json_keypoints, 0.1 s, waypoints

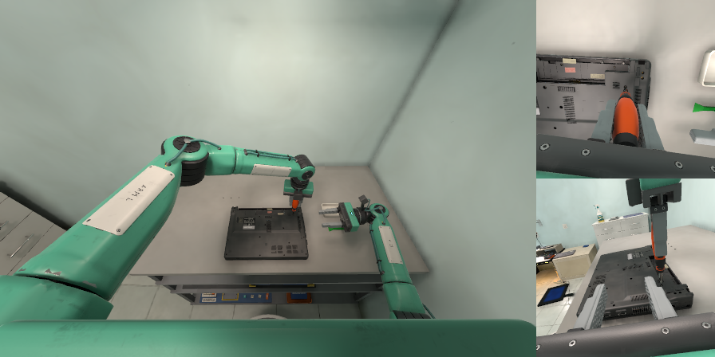R 526 -229 118, -1 99 -12, 100 1 0, 50. L 595 -119 129, 0 1 -100, -13 -99 -1, 26. Base. Head 0 46. Camera 137 -2 759, 69 0 -72, 0 -100 0
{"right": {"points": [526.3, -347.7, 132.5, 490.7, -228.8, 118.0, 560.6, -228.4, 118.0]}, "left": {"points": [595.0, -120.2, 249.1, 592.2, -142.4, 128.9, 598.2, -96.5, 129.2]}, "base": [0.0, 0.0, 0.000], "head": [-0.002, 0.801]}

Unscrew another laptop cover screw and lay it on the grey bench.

{"right": {"points": [526.3, -347.6, 132.8, 490.7, -228.7, 118.3, 560.6, -228.3, 118.3]}, "left": {"points": [594.5, -118.9, 249.4, 588.5, -127.1, 129.4, 600.6, -111.3, 129.4]}, "base": [-0.1, -0.1, 0.000], "head": [0.009, 0.800]}
